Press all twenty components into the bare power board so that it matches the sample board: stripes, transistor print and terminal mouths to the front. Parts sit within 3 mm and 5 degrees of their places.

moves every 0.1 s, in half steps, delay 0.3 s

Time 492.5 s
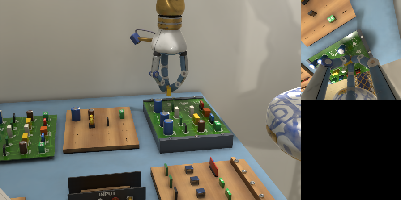C522 R515591494499600496577503564006t500489646i508505644m489507645e565478459

R507510501t500516490i484491489m520485485
Rt500513493i488494493m516487489
hold
R500500500
hold
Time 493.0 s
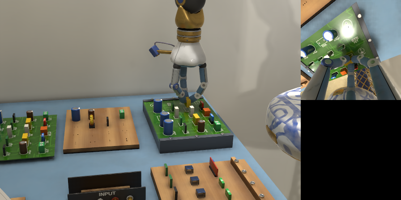C522 R524598494501600496577502564007t500489646i509505644m489507645e568477461

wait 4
R499500498500496500500
R499502498503494501500
R499502498
R499502498503498501500
R500506500
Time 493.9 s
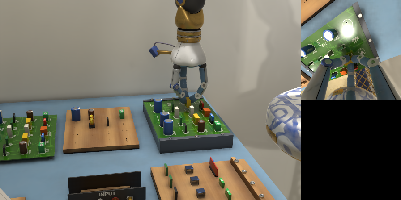C522 R524598494501600496576502565007t500489646i509505644m489507645e568477461

R502508499
R502508499t499514491m517486487
R500510500t499516490i485492491m520485485
Rt499518489i483490489m522484483
Rt499519489i482490488m522483482
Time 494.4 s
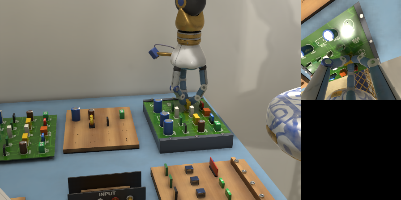C522 R524599494500600498575501567007t500489646i509505644m489507645e567477460

Rt499519489
Rt499519489
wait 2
R500508500
R500512500
R500514500
R501514497
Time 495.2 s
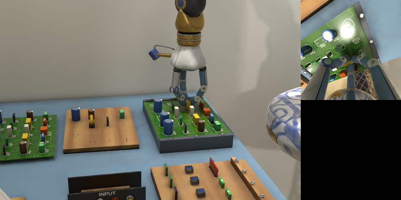C522 R524600494500600498575501567006t500489645i508505644m489506645e567477460

hold
hold
hold
R500510500
hold
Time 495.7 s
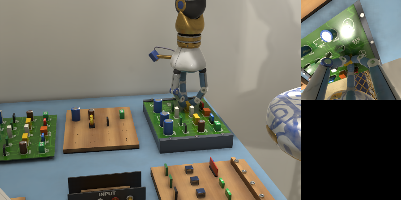C522 R524601494500600498575501567006t500489645i508505644m489506645e566478460

hold
R500506500t500510495i491495495m512491493
Rt500499500i499500500m501500500
R502502499i501500500m499500500
R501498497t500499500i501501500m499500500
R499478498500498500500t500499500i502501500m499500500
R492458498500492500500t500501500i499500500m501499500
R465450490501474502500t500497499i502501499m498501499
R434458479501452502500t500496500i504502500m497501500
R404474471502428499500t500495501i506503502m497502501
R384490463503414501500m497502501
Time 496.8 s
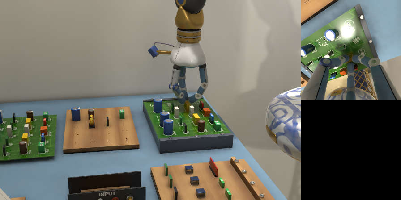C522 R524597494500600498573501568011t500486646i510506645m487507645e569476460

R374500462501408502500t500498501i503502502m498501501
R373500460499406503500
R373504460499404503500t500499500i501501500
R376510461500408504500t500499500i501500500
R392524466500420504500
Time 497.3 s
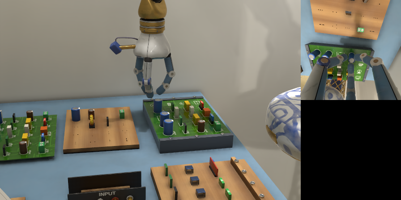C522 R498591486501600500517500599021t500481646i516509646m484509646e560482459

R413536475499436503500
R447532486499460503500
R476520493499482503500
R494508497499494503500
hold
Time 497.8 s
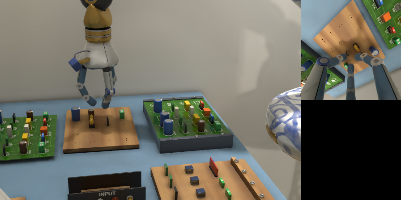C522 R469595477501600500444501583023t500480646i517510647m483509646e542500462

hold
R500500500
hold
hold
hold
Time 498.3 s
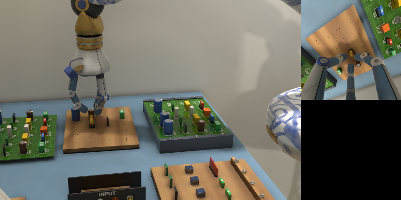C522 R466598476500600500437500578023t500480646i517510647m483509646e540504463

R500506500
R500514500
R501520502
R501524502
R500524500
R500520500t500502500i498499500m502499500
R500512500t500505500i496498500m504498500
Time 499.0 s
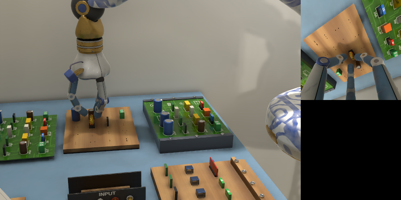C522 R466600476500600500437500578023t500480646i517510647m483509646e539505463

R500508500
Rt500505500i496497500m504498500
Rt500505500i496497500m504498500
Rt500505500i495497500m504498500
Rt500501499i497498498m502499499
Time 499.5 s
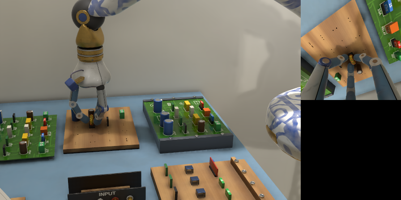C522 R466605476500600500437500578018t500483646i515508647m485508646e538507463

Rt500505497i492495495m507497496
Rt500509495i487492492m511494493
Rt500510495i486492491m512494493
Rt500509495i485491491m510497495
Ri486490491m508500497
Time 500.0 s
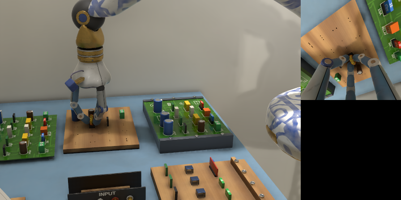C522 R466605476500600500437500578010t500487646i512507647m489506646e538507463

Rt500508496
R502494499
R503476501i487489492m508500497
R510454501
R536438503499500503500
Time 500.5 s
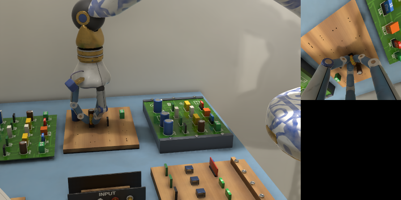C522 R466605476500600500437500578005t500490645i511507646m492502644e538507463

R568438504i486489491m508502497
R601458506499498503500i485491491m509497495e577412490
R621482509499498503500
R629498506499498503500
R625506507
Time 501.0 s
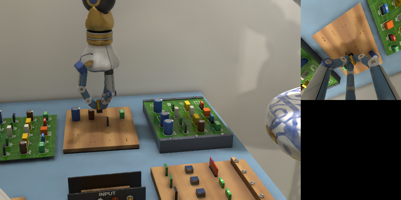C522 R473594476498600500437499578005t500490645i512507647m493503644e546495463

R601522506500498500500
R572534506500498500500
R539530504
R516518500
hold
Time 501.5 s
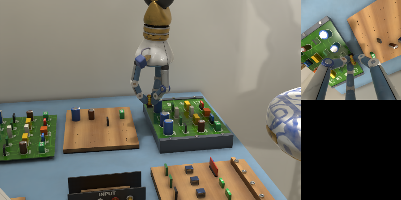C522 R504593478495600499436497577004t500491645i512507647m493502644e566477463

R500502500
hold
hold
R500500500
hold
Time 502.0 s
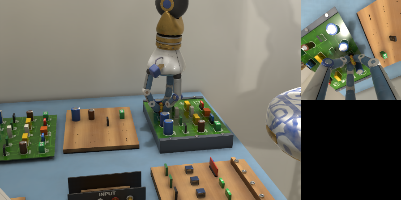C522 R509598478495600499436498577004t500491645i512507647m493502644e567477464

hold
hold
Ri486490491m509499495
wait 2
R500500500
hold
R500502500
R500504500
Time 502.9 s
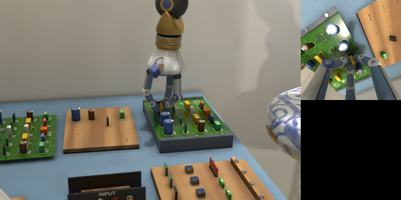C522 R509598478495600499436498577004t500491645i512507647m493502644e567477464

R500506500
R501508502
R501508502
R500510500
hold
hold
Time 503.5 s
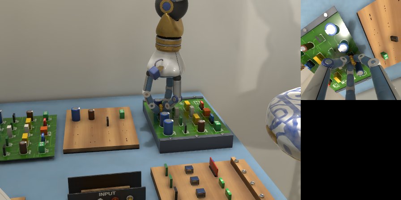C522 R509599478495600499436498577004t500491645i512507647m493502643e566477464

hold
Ri486490492m508500497
hold
hold
R503508501
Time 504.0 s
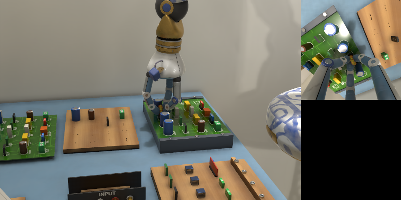C522 R509600478495600499436497577004t500491645i512507646m493502643e566477464

R503512501
R502514499
R502516499
hold
hold
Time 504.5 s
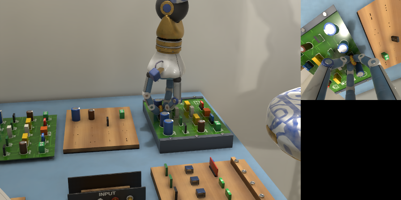C522 R509600478494600499436497577004t500491645i512507646m493502643e565478464

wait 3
R500506500t500504498i493495496m504500498
R500504500t500499500i499500500m501500500
R500502500i501500500m499500500
R500500500t500499500i501501500m499501500
Rt500498500i501501500m498502500
R500498500t500497500i502501500m497502500
R500480500t500493501i504502500m493506502
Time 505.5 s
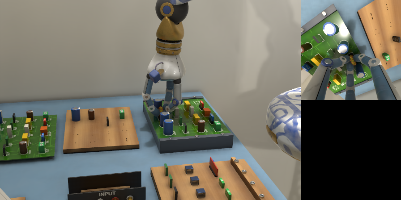C522 R509601478495600499436498577007t500489645i513508647m492502644e565478464

R500460500t500497501i500499500m498503502
R491454500502496499500i497498499m499503502
R473462501502490499500t500505498i492495496m506498498
R440478499501476497500t500500501i499500500m499501501
R410492499503464496500t500503499i496498498m504498498
R393504500503456496500t500499501i502501502m497502502
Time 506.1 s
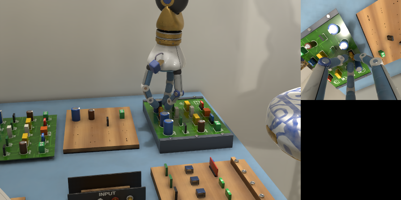C522 R508594478495600499435497576015t500484646i515508646m487507646e569476464

R390508499503454496500t500499501
R402520501501458497500
R420532501499466498500i501501501
R453528501500480500500
R479518500
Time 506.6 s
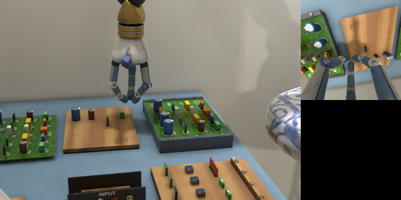C522 R486592478499600500414499551012t500486646i512507646m488507646e554486465

hold
hold
R500500500
hold
R500500500500498500500
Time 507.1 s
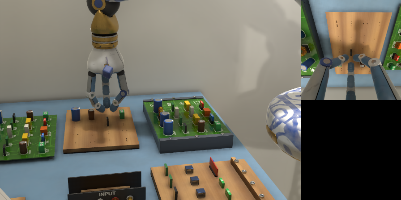C522 R474598478501600500407501537014t500485647i513507647m487508647e545496467

hold
hold
R500508500
R500514500
R500522500
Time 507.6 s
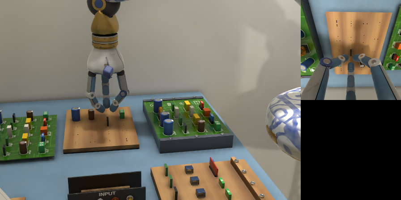C522 R474598478500600500407500536014t500485647i513507647m487508647e545496467

R500526500
R500524500
R502520499t500503500i497498500m502499500
R500514500t500505500i495497500m504497500
R500508500t500506500m504497500
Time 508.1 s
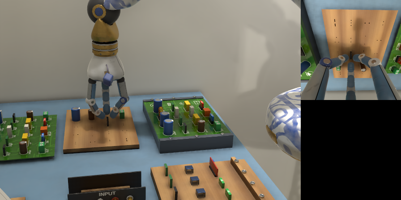C522 R474602478500600500407500536014t500485647i513507647m487508647e543498467

Rt500506500i495497500m505497500
Rt500500499i499499500m505497500
Rt500502499i498498499m502499499
Rt500508496i491494494m508496495
Rt500514493i484491489m514492490
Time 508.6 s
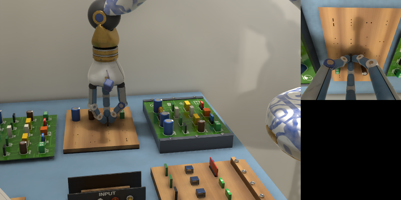C522 R474605478500600500407500536004t500490648i509506648m491505647e542499467

Rt500514492i482489488m516491489
Rm515491490
Rt500513493i484489489
hold
hold
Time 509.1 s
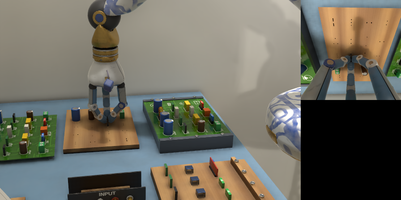C522 R474605478500600500407500536001t500492646i507505647m493504646e542499467

R503476501
R507450505
R530432518498498501500
R556430535
R584448552497500499500i483488488m515491490
R601476563496500497500t500515492i481487486m517490488
R608498568496498497500
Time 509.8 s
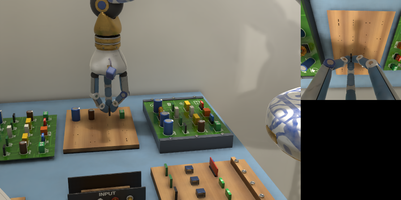C522 R476599479500600500407500536001t500492646i507505647m493504646e547493468

R608512568
R596530559498498496500
R576542547
R546536529
R520520512499500498500
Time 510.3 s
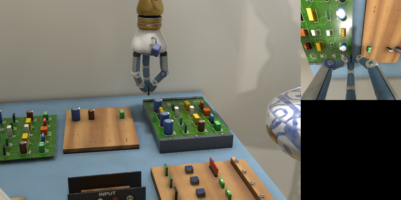C522 R499591493499600497406500534000t500492646i507505647m493504646e563478475

R506508503
R501504502
hold
Ri482486486m517491488
hold
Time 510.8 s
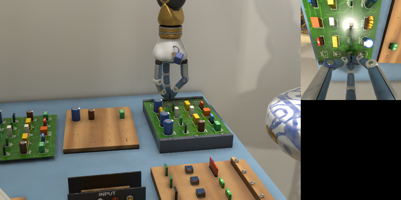C522 R513598502501600495406502534000t500492646i507505647m493504646e565478480

hold
hold
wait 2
R500500500500496500500
R500502500500494500500
R500504500503494501500
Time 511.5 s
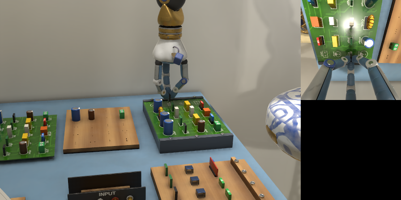C522 R513598502501600495406502534000t500492646i508505647m494504646e565478480

R500504500
R500506500
R500508500
R500510500
R502510499
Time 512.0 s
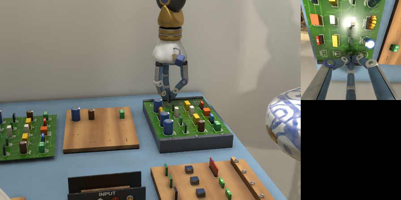C522 R513599502501600497405502530000t500492646i508505647m494504646e564478480

R502510499
R500508500i483485486m516491489
hold
hold
hold
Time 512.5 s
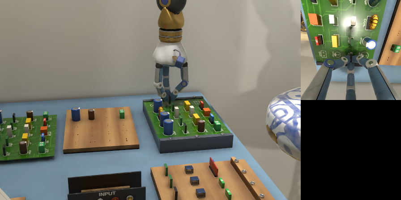C522 R513600502501600496405502530000t500492646i507505646m494504646e564478480

R500510500
R500512500
R502514499
R501514497
R500510500
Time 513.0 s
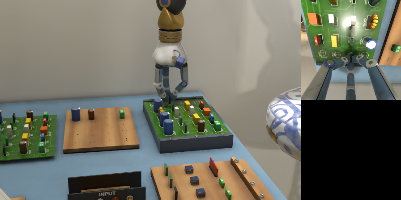C522 R513601502501600496405502530000t500492646i507505646m493503646e564478480

R500510500
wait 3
R500508500t500508496i491492494m508496495
R500506500t500501500i499500500m501500500
R500502500t500499500i501500500m499500500
R500498500t500498500i501500500m499501500
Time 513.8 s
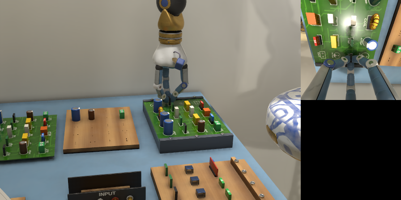C522 R513601502500600496405502530000t500492646i507505646m494503645e563479480

R500482500t500498499i501500499m498501499
R499466498t500501499i499499499m501500499
R484462493t500495499i504502499m496502500
R465472487500502500500t500492500i507504500m492504501
R439486476502504499500m492505502e471518477
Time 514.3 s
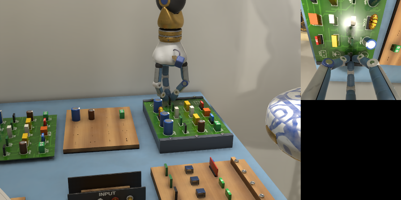C522 R513599502501600497405502530005t500489646i509506646m492504645e564478480

R418496467503504501500m495503501
R409502463503504501500i502501501
R410506465503506501500m499501500
R421518468
R435528474502504504500
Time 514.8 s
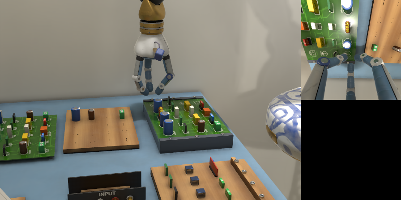C522 R501594497501600498405502532020t500482646i515509646m484509646e561480475

R460524485502502504500
R483516494
R496508497
hold
R500500500
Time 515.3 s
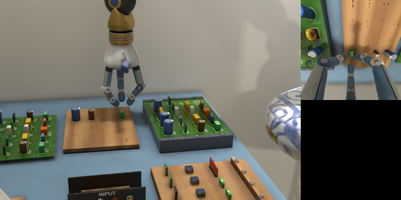C522 R483599490501600500406501535022t500481646i516510647m484510646e549491471

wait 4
R500508500
R500518500500502500500
R500524500
R500524500t500502500i497498500m502499500
R500520500t500504500i496497500m504498500
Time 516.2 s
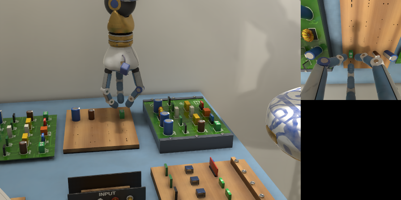C522 R482600490500600500406500535022t500481646i516510647m484510646e548492471

R500512500t500504500i495497500m504498500
R500506500t500504500i495497500m504497500
Rt500500499i498499499m501499499
Rt500507496i489493493m510494494
Rt500515492i480488486m519489487
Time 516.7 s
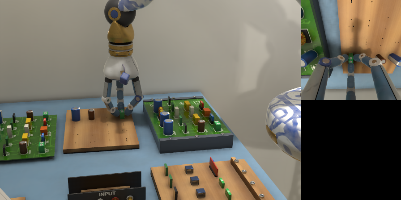C522 R482606490500600500407500536015t500485646i513508647m486508647e546495472

Rt500520489i476485481m523487483
Rt500514493i483489488m515492490
Rt500512494i484489490m514493492
hold
hold
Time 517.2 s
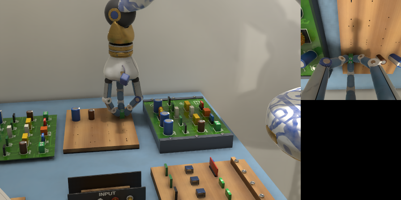C522 R482606490500600500407500536008t500487645i510507645m490505644e546495472

R501476502
R508450502
R531434510
R557434517499500498500t500514493i483487488m515492491
R582452525497498499500t500516491i481486485m517490488
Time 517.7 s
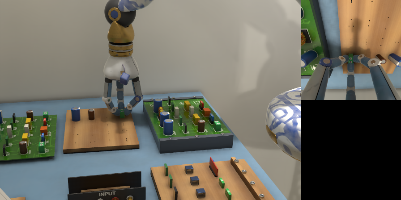C522 R482604490500600500407500536009t500487645i510507646m490506645e546494472

R601478531497498499500t500518490i479485483m519489486
R608494534496498497500t500518489i478484482m520488485
R610500533m520489486
R610506533
R608512534498498496500
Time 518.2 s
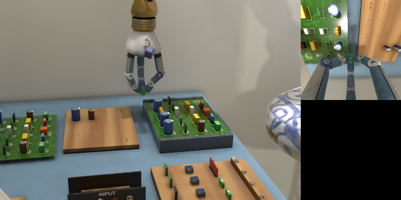C522 R499591495499600499406500535008t500487645i510506645m490505644e561480474

R594526530
R574538523
R543534513499500498500
R519520506
R505508502t500516491i481485485m517491489
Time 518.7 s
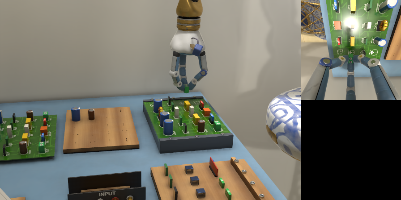C522 R527594503500600496406501534008t500487645i510506645m491505644e576472479

R503504501t500512493i486487489m512493493
hold
Rt500513493
hold
hold
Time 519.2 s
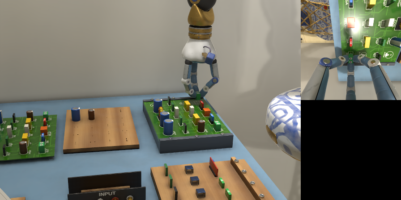C522 R533599505501600496406502534008t500487645i510506646m491505644e575472481

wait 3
R500500500497500499500
hold
R498502501497498499500
hold
R498506501i486486489
R500508500
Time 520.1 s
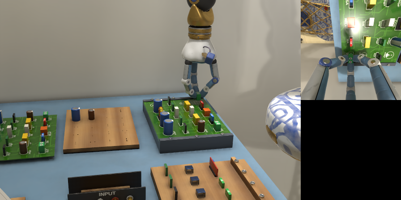C522 R533599505501600495406503534008t500486645i511506646m490505644e575472481

R500510500
R502510499t500516492i483485487m514492492
Rt500518490i481484484m516491490
Rt500520489i478482482m518489488
hold
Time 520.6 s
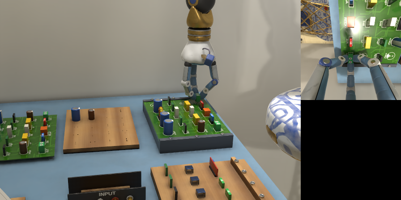C522 R532600505501600494406503534008t500486645i511506645m491505644e573473482

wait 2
R500508500
R500512500
R499514498
R499514498
hold
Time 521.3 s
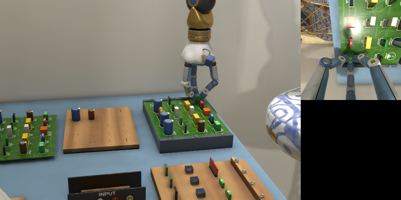C522 R533601505501600494406503534008t500487645i510506645m491505644e573473482

hold
Ri479482482m517490489
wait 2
R502506499t500510494i489490492m509495495
R502504499t500501500i499500500m501500500
R500502500t500499500i501500500m499500500
R500498500t500498500i501500500m499500500
R500482500t500498500i501500500m498501500
R496464497t500501500i499499500m500499500
R479460491501498502500t500500499i500499499m500500499
